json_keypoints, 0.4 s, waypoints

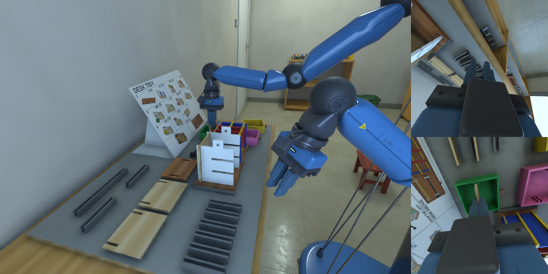R 679 -188 893, 0 1 -100, -100 0 0, 3. L 392 268 940, 34 0 -94, -66 71 -24, 18. Base. Camera 407 724 1267, 29 -86 -42, -95 -30 -4
{"right": {"points": [678.2, -188.4, 1013.4, 690.1, -187.6, 893.4, 667.1, -187.5, 893.4]}, "left": {"points": [351.4, 268.2, 1052.7, 379.8, 281.4, 935.3, 405.0, 254.5, 944.5]}, "base": [0.0, 0.0, 0.000]}

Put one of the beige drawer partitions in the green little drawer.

{"right": {"points": [678.3, -187.9, 1004.8, 688.7, -187.0, 884.9, 668.7, -186.9, 884.8]}, "left": {"points": [351.4, 268.0, 1052.7, 379.8, 281.3, 935.3, 405.0, 254.4, 944.6]}, "base": [0.0, -0.1, 0.000]}
